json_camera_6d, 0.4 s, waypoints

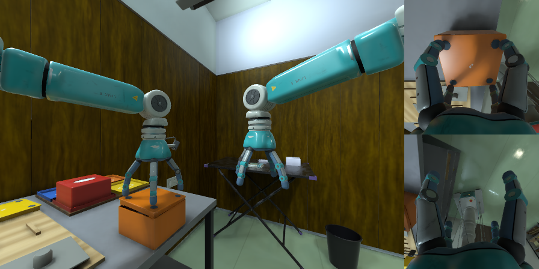R 154 116 426, -2 100 1, 56 1 -83, 126, tips 0 -73 123, 72 0 123, 0 73 123, -72 0 123. L -123 139 399, 1 100 0, 96 -1 27, 118, tips 0 66 124, 65 0 124, 0 -66 124, -66 0 124. Base. Head 0 0. Camera 242, 0 -100 0
{"right": {"position": [0.154, 0.116, 0.426], "rotation": [0.830, 0.011, 0.557, 0.557, 0.014, -0.830], "gripper": 0.126, "thumb": [0.000, -0.073, 0.123], "index": [0.072, 0.000, 0.123], "middle": [0.000, 0.073, 0.123], "ring": [-0.072, 0.000, 0.123]}, "left": {"position": [-0.123, 0.139, 0.399], "rotation": [-0.270, 0.003, 0.963, 0.963, -0.007, 0.270], "gripper": 0.118, "thumb": [0.000, 0.066, 0.124], "index": [0.065, 0.000, 0.124], "middle": [0.000, -0.066, 0.124], "ring": [-0.066, 0.000, 0.124]}, "base": [0.000, 0.000, 0.000], "head": [0.001, 0.002]}

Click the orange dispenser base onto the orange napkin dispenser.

{"right": {"position": [0.154, 0.116, 0.426], "rotation": [0.830, 0.011, 0.557, 0.557, 0.014, -0.830], "gripper": 0.126, "thumb": [0.000, -0.072, 0.123], "index": [0.072, 0.000, 0.124], "middle": [0.000, 0.073, 0.123], "ring": [-0.073, 0.000, 0.123]}, "left": {"position": [-0.123, 0.159, 0.400], "rotation": [-0.268, 0.003, 0.963, 0.963, -0.007, 0.268], "gripper": 0.112, "thumb": [0.000, 0.063, 0.124], "index": [0.058, 0.000, 0.125], "middle": [0.000, -0.059, 0.124], "ring": [-0.060, 0.000, 0.125]}, "base": [0.000, 0.000, 0.000], "head": [0.002, 0.002]}
